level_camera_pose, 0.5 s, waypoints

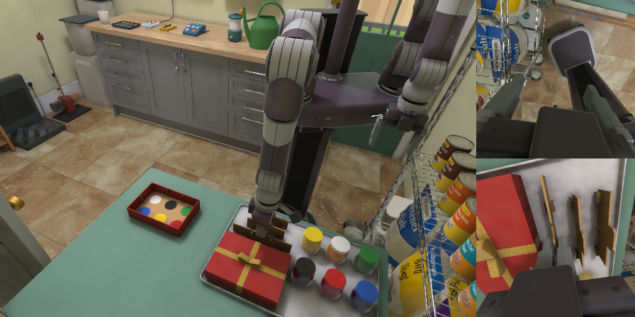R 100 679 483, 0 100 0, 40 0 92, 10. L 474 461 642, 0 100 1, -92 0 39, 94. Base. Camera 738, 3 64 77, 100 -4 0
R525670371500600500540500592010 L619615410500600501408500539094 B500500500

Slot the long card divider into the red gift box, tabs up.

R525666371500600500540500592000
